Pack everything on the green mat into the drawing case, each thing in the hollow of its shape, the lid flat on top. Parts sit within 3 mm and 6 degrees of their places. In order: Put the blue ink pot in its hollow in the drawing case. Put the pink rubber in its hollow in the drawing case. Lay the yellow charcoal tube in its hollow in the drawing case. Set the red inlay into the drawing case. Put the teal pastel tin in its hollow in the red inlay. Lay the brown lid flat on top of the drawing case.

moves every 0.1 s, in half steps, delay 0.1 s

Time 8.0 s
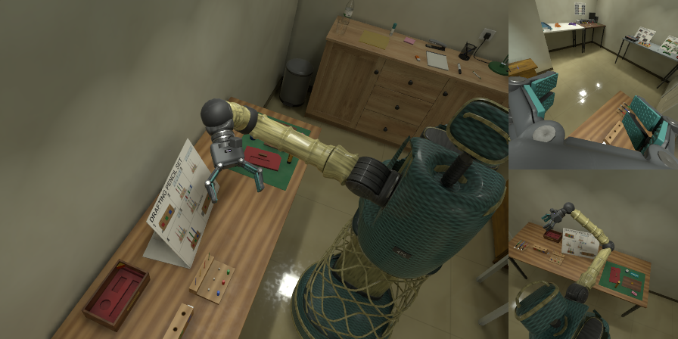C548 R517689391533546417406513469112e524740525

B523500499
B532500500
B539500500
R504500496 B546500500
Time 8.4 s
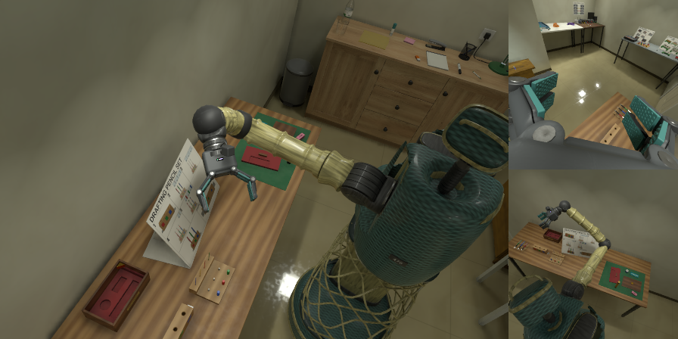C548 R511689378533546418406513470112e517740514

B553500500
B558500500
R497502497 B563500500
B566500500
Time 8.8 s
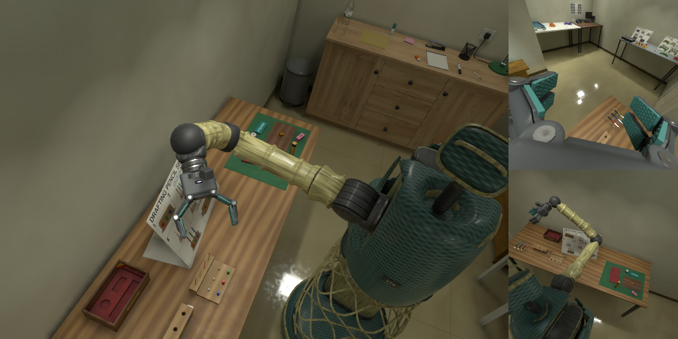C548 R498689356533546418406513470112e504740492

B568500500
B569500500
B568500500
B566500501
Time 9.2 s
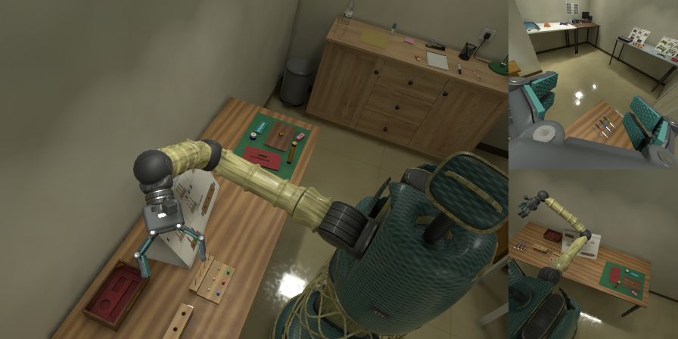C548 R481689331533546418406514470112e488741467

B564500501
B560500500
B554500500
B548500501
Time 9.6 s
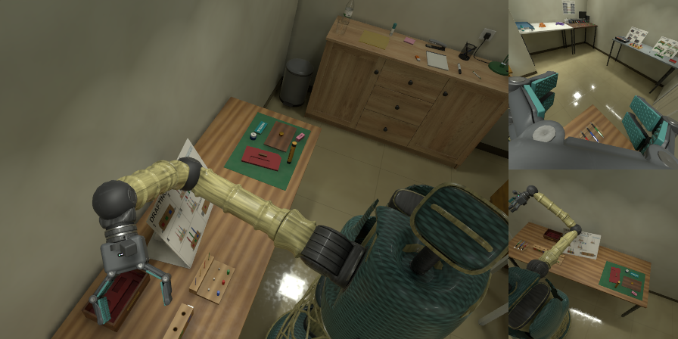C548 R467689308533546418406514469112e474740444

B541500501
B534500500
B526500500
B516500500
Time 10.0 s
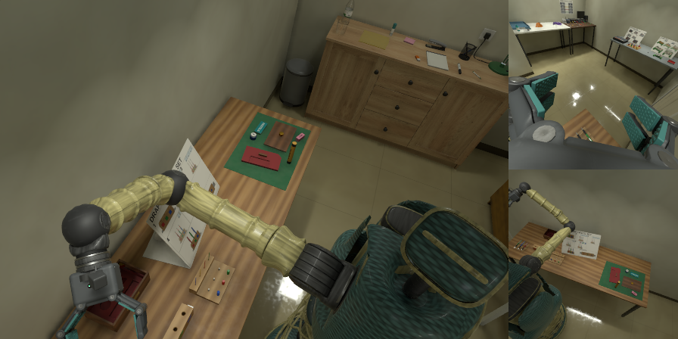C548 R460689295533546418406513469112e466740431

B507500500
B502500497
B500500491
B499500483
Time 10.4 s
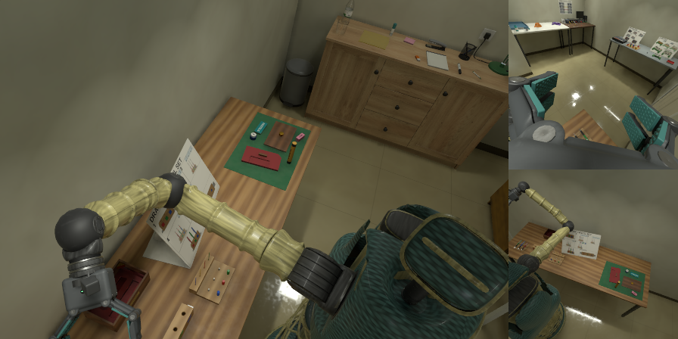C548 R458689296532546417405513470112e466741431

B499500475
R503498503 B500500468
R503498503 B500500461
B499500455
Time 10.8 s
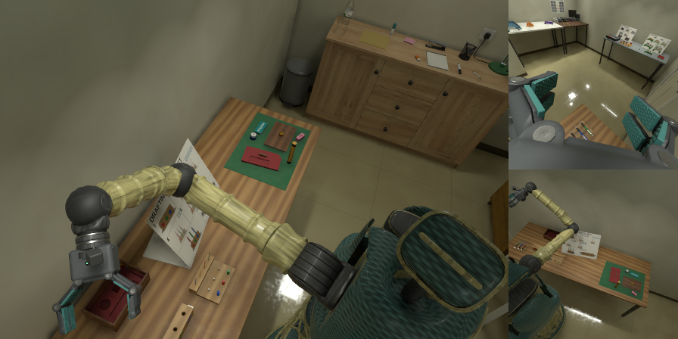C548 R454689313524546415403513480112e475741447

R503498503 B499500449
R503498503 B500500443
B500500437
B500500432
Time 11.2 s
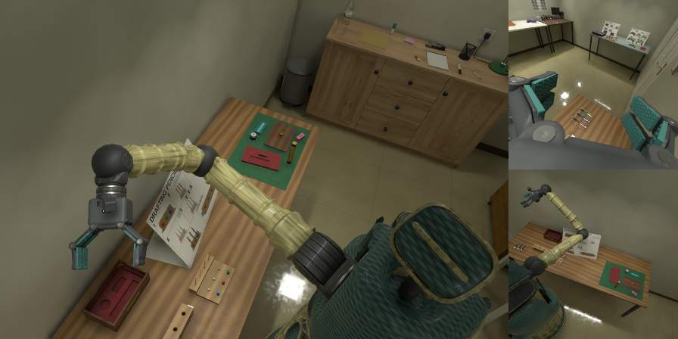C548 R450689345509546412401513497112e494741473

B500500429
B500500425
R504498498 B500500422
B500500420
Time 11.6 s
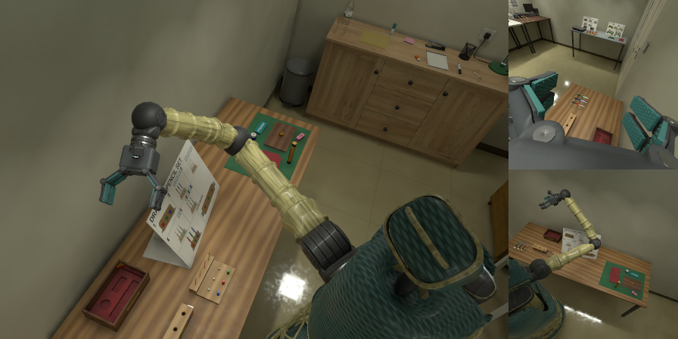C548 R454689387489546412403513519112e526741501

B500500419
B500500418
B500500418
B500500419
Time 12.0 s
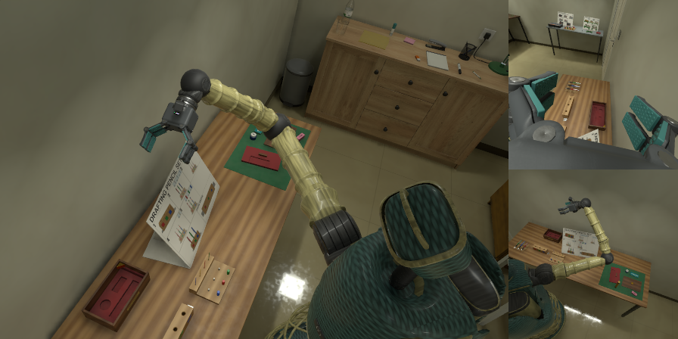C548 R469689431467546417411514543112e567740523

B500500420
B500500422
B500500425
B500500428
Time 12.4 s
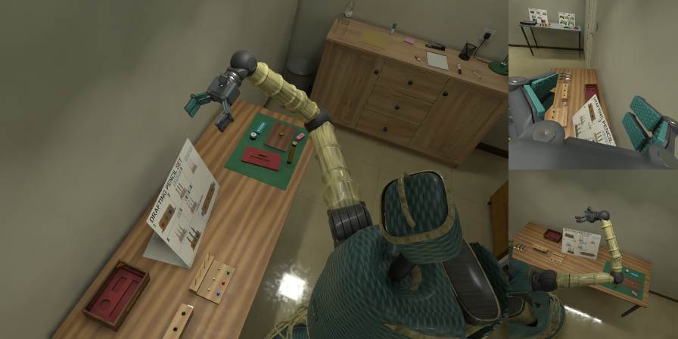C548 R494689468448546428424514563112e611739534

B500500433
B500500438
B500500443
R497500492 B500500448
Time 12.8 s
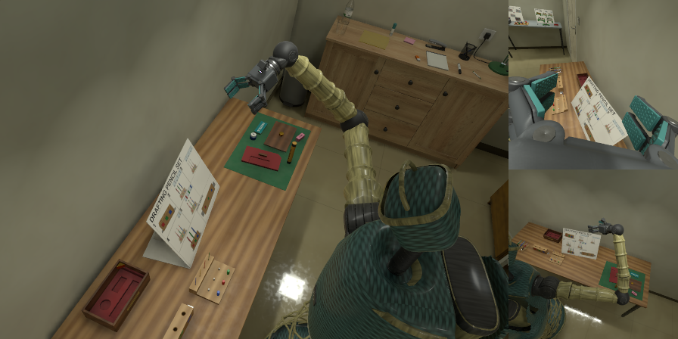C548 R520689493435546439437513577112e647738535

B500500455
B500500462
R496500499 B500500468
B500500476
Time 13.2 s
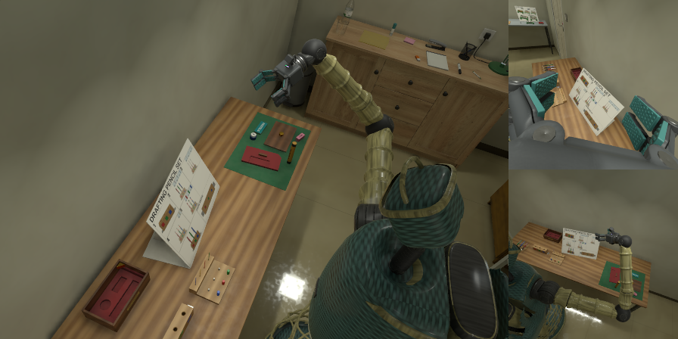C548 R538689504428546448447513584112e669738532

R499502501 B500500483
R497504503 B500500491
R499504504
hold
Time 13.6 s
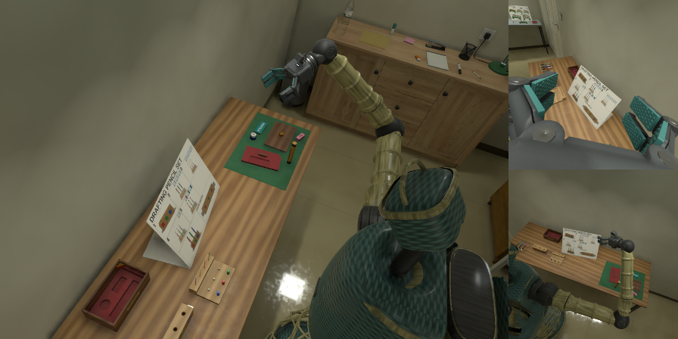C548 R542689507427546450450513586112e676739531

hold
hold
hold
hold
